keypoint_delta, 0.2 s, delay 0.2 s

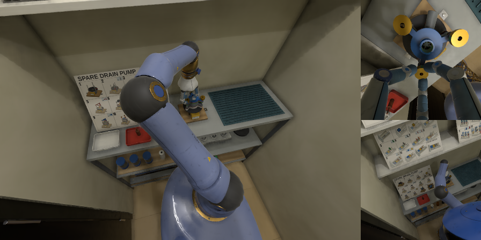R 36 526 506, 2 100 1, 42 0 -91, 18, tips 0 -16 145, 17 4 146, -13 12 146. Base. Head -11 55. Camera 674, 0 82 58, 100 0 0

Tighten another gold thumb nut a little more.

R500500499506501487494501514t500516492i471498485m516478486 B500500500
